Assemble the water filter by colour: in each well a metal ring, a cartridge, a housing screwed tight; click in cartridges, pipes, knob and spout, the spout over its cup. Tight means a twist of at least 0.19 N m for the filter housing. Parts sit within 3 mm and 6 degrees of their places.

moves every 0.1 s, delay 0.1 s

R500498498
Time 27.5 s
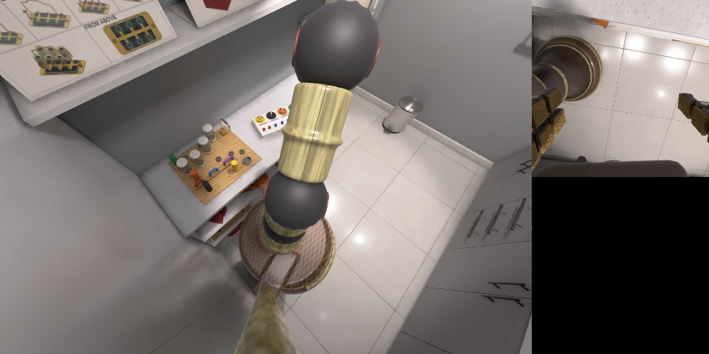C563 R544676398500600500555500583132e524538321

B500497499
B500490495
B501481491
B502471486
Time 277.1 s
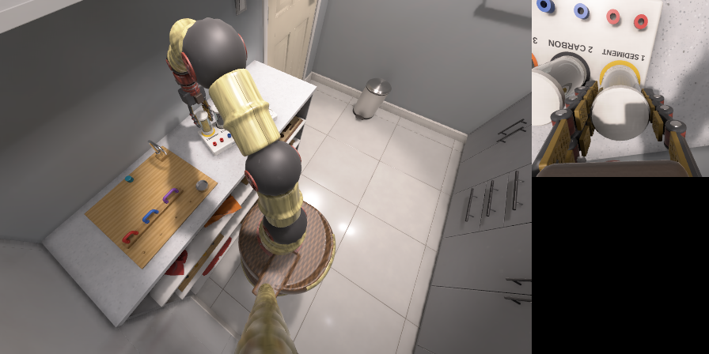C563 R425667416499600500435500424054e480550339

hold
hold
hold
hold
R501498499
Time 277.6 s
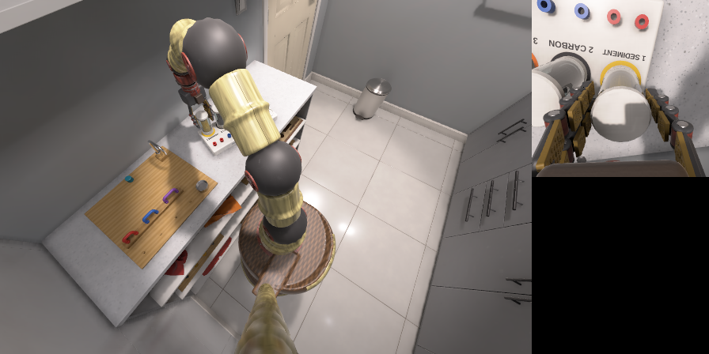C563 R426668416499600500435500424067e480550339

R500495499500499500500
R500481499500493500500
R499467499500483500500
R499472499501467500500
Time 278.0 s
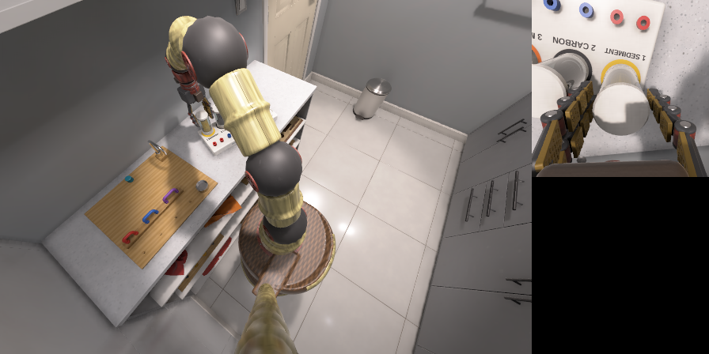C563 R426663416499600500441500420067e480549338

R500487498500453500500
R500499498500447499500
R500500500500446499500
R500499499500445499500
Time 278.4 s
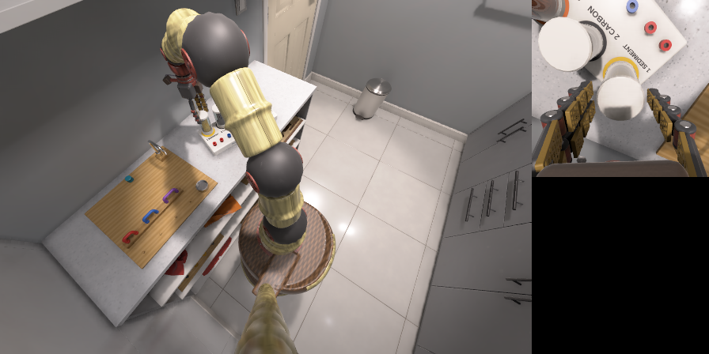C563 R425658416500600501502501400067e481547336

R501498498500445500500
R501498498500445500500
R501498498500445500500
R501499499500445500500
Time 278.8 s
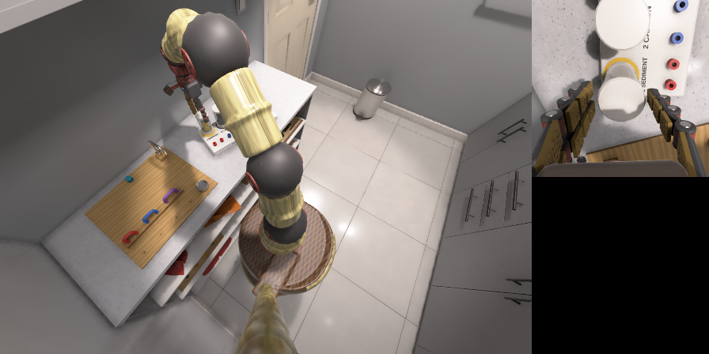C563 R425658416500600501573501431067e481547336

R501499499500445500500
R501499499500445500500
R500498499500445500500
R500498499500446500500
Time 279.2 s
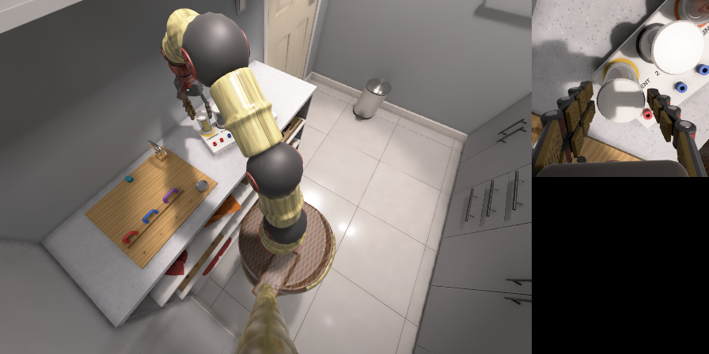C563 R425659416499600500600501504067e481547336

R500498498501446500500
R501498498501445500500
R501498498501445499500
R501498499500445499500
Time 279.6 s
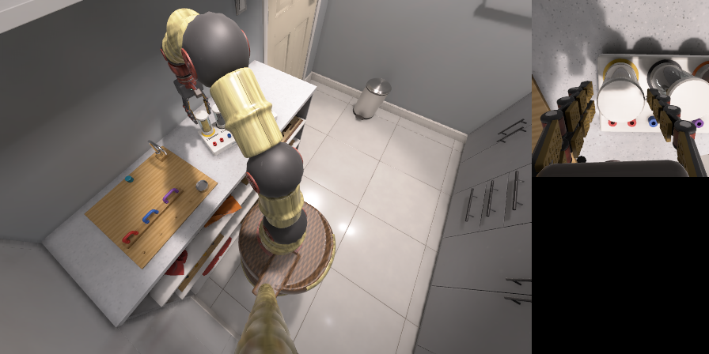C563 R425658416499600501568500573067e481547336

R500499499500445500500
R500499499500445500500
R500498499500445500500
R500497499500445500500
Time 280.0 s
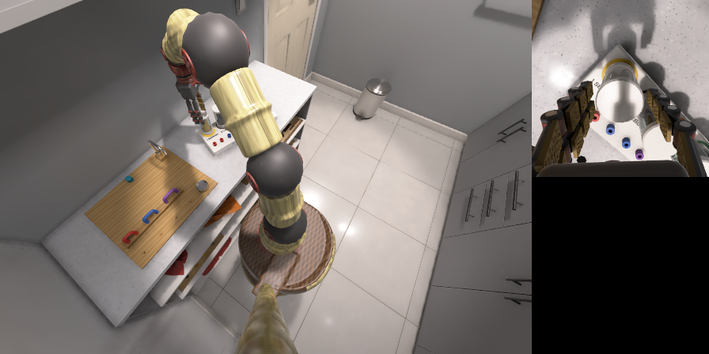C563 R425659416500600500496500600067e481547336

R501498499500446500500
R501499498501446500500
R501499498501448500484
R500498498500463500500
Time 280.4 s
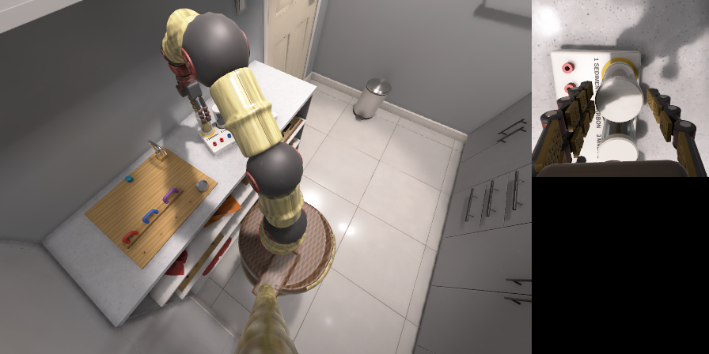C563 R425659416500600501427499568067e481547336

R500498499500480500500
hold
R501498499500498500500
hold
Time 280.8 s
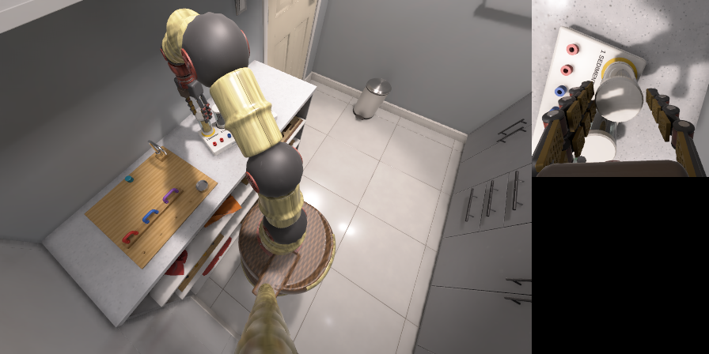C563 R425659416500600500411499546062e481547336

R500498499500501500500
R499499499501508500500
R499500499501518500500
R499500499500533500493
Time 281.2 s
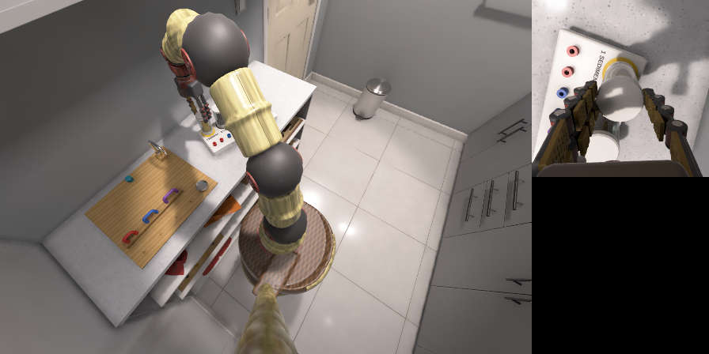C563 R425659416500600501415500552056e481547337

R500500499500547501504
R499500499500554501500
R499500499500555501500
R499500499500556501500
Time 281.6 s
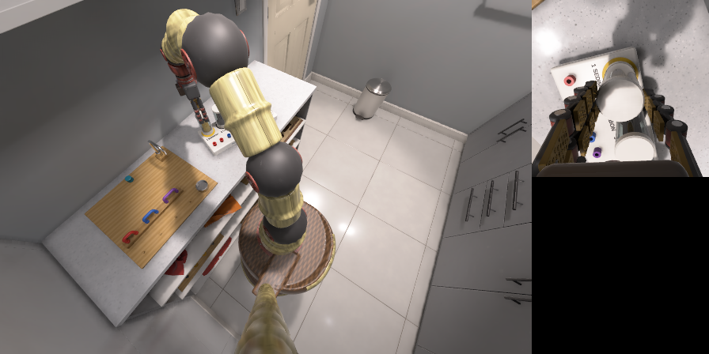C563 R425659416500600500464500593056e481547337

R499500499500556501500
R499500499501556501500
R499500499501556501500
R499500500501556501500
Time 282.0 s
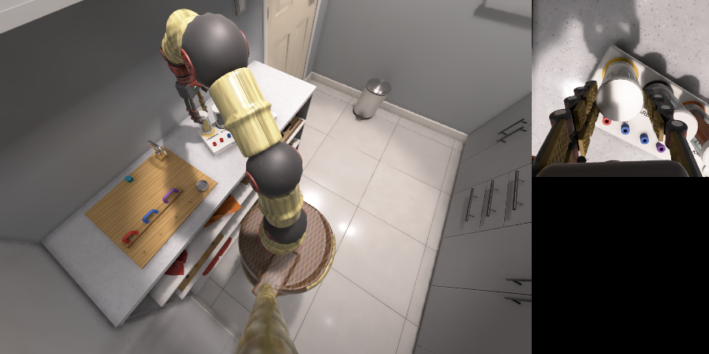C563 R425659416500600500541500591056e480547337

R499500500501556501500
R499500500501555501500
R499500500501555501500
R499499500501556501500
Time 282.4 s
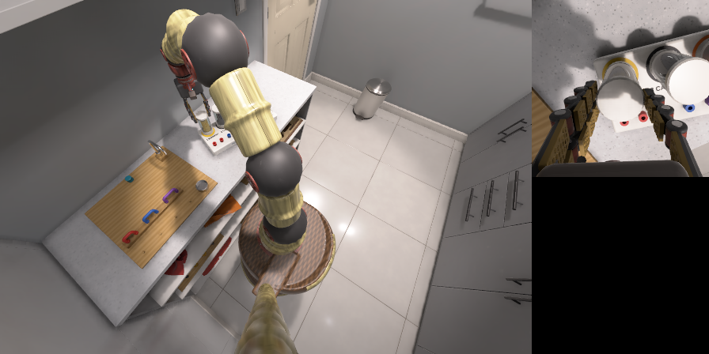C563 R425659416500600500593500536056e480548337

R499499500501556500500
R500499500501556500500
R500499500501556500500
R500499500501556500500
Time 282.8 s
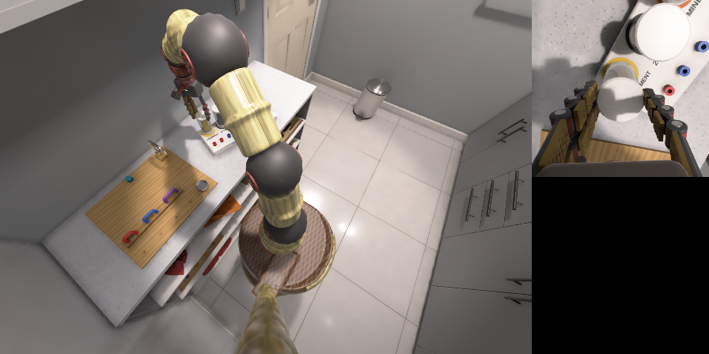C563 R425659416500600500591500459056e481548337

R500499500501556500500
R500499500501556500500
R500499500501556500500
R500499500501555500500
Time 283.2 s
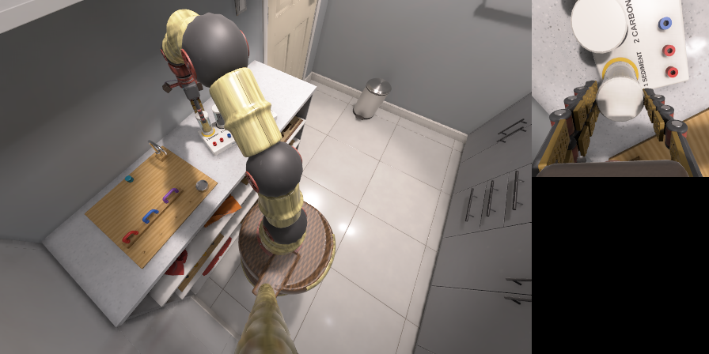C563 R425659416500600500535500406056e481547337

R500499500501555500500
R500499499501556500500
R500498499501554500511
R500498499501540500500
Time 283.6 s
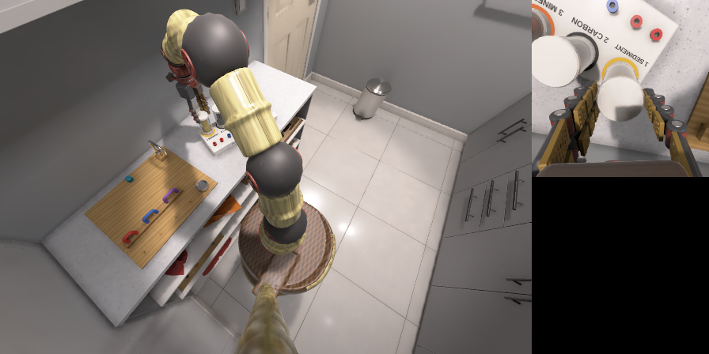C563 R425659416500600500458500409056e481547337

R500498499501524500500
R500498499501511500500
hold
hold
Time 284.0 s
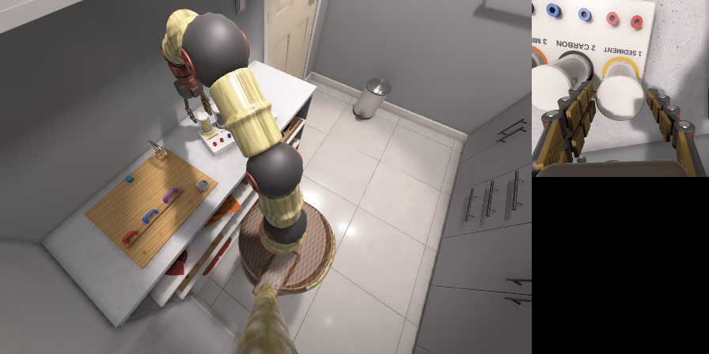C563 R425659416500600501432500426067e481547336

hold
hold
R501499499500492500500
R501499499500482500500
R500498499500467500500
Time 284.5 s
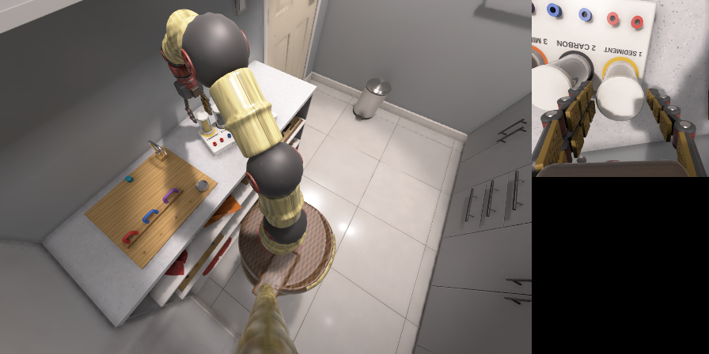C563 R425659416500600501435501424067e481547336

R500498499500453500500
R500498498500446500500
R501498498500445500500
R501498499500445500500
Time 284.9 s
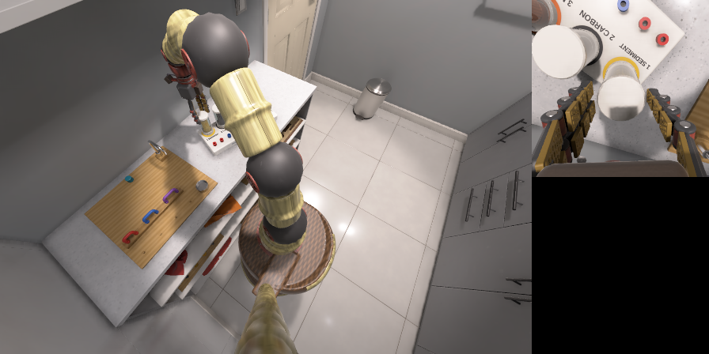C563 R425659416499600501490501401067e481547337

R501498499500444499500
R500498499500444499500
R500498498500445500500
R501498498500445500500
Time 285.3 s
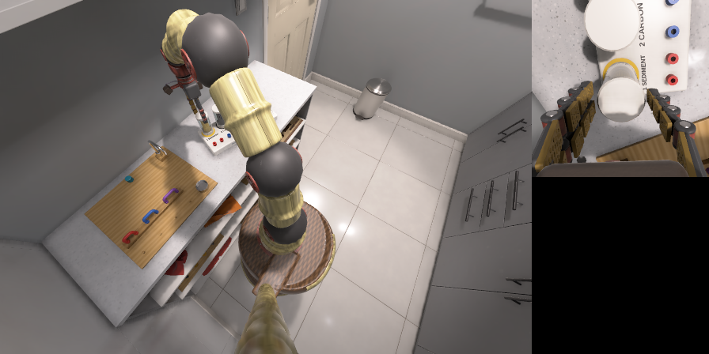C563 R425659416500600500564500423067e481547337

R501498499500445500500
R500498499500444500500
R500499499500445500500
R501499499501445500500
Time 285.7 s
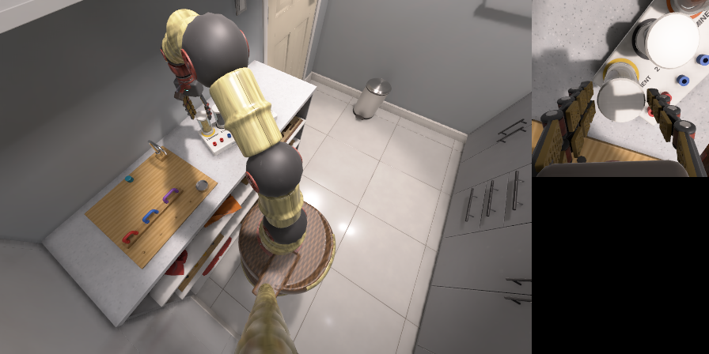C563 R425659416500600500600500492067e481547337

R501498499501445500500
R501498498500444500500
R500498498500444500500
R500499499500445500500
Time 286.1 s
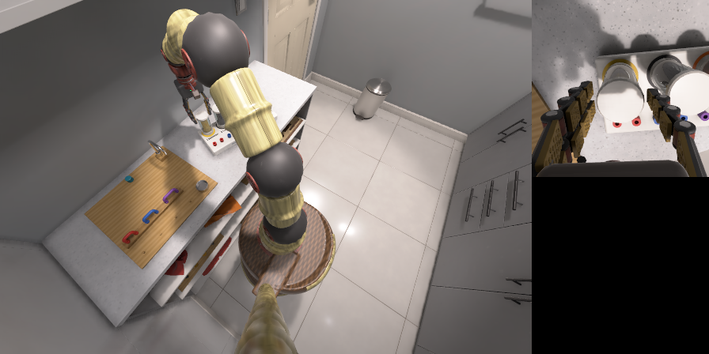C563 R425659416500600501575500566067e481547336

R500498499500445499500
R501498499500445499500
R500498499501445500500
R501498499500445500500
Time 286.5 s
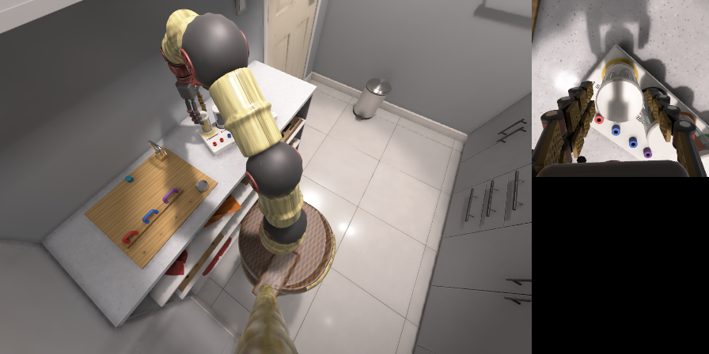C563 R425659416500600500506500600067e481547337

R501498498500444500500
R500499499500444500500
R500499498500448500485
R500498498500463500500
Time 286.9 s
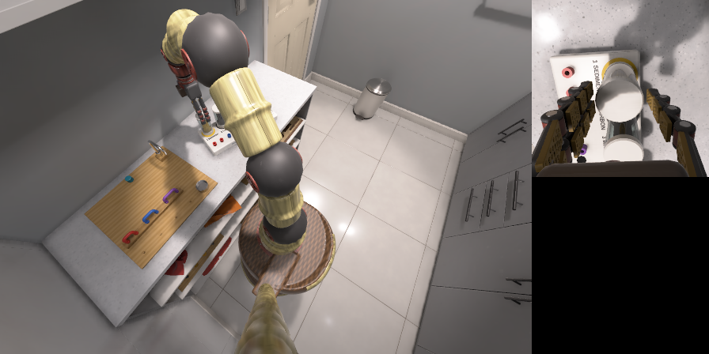C563 R425659416500600500432500574067e481547337

R500498498501480500500
R501498499
R501498499500498500500
hold
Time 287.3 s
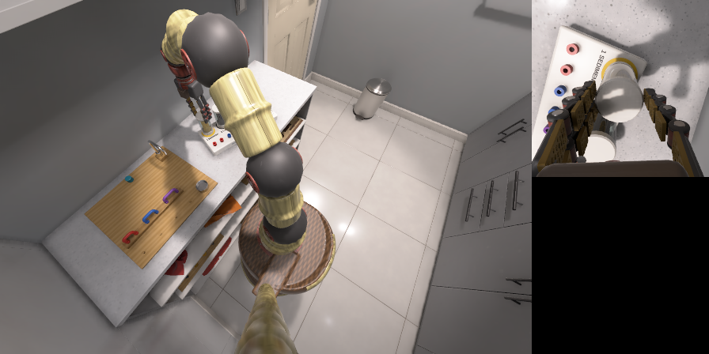C563 R425659416500600501411500545057e481547336

R500498500500501500500
R500499500500508500493
R500500499500518500500
R500500499500534500500
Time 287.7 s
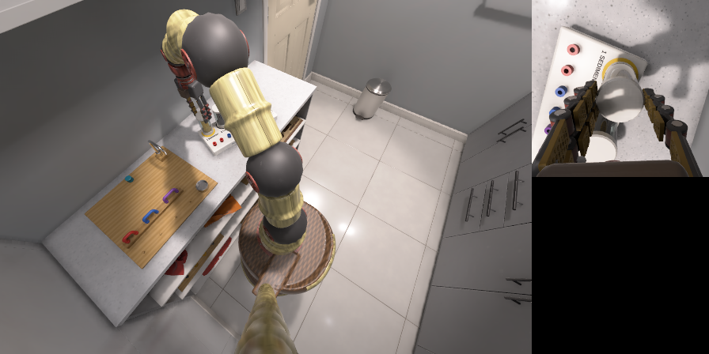C563 R425659416500600500412500548056e481547337

R500500499500547500500
R500500499500554500500
R500500499500555501500
R500500499500556501500
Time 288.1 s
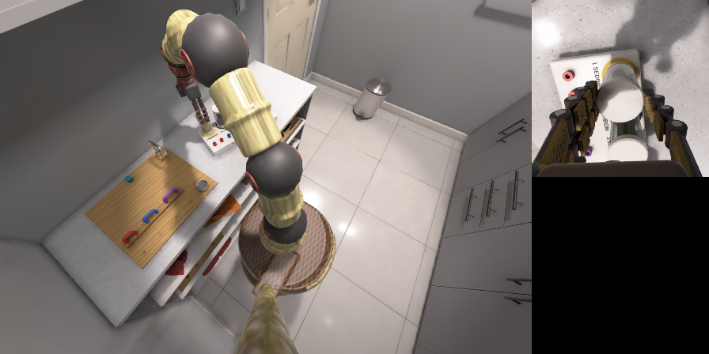C563 R425659416500600500454500589055e481547337

R500500499500556501500
R500500499501556500500
R500500499501556500500
R500500499501556501500
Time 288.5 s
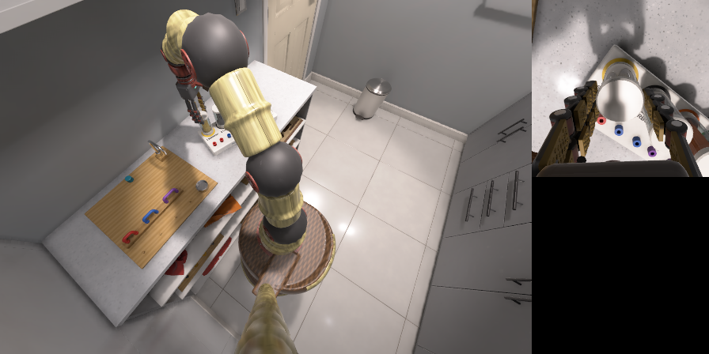C563 R425659416500600500530500595055e481548337

R500500499501556501500
R500500499501556500500
R500500499500556500500
R500499499500556500500
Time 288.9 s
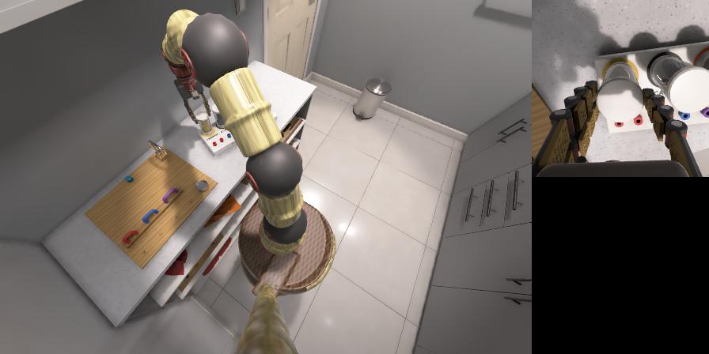C563 R425659416500600500589500546055e481548337

R499499499501556500500
R499499499501556500500
R499499499501556500500
R499499499500556500500
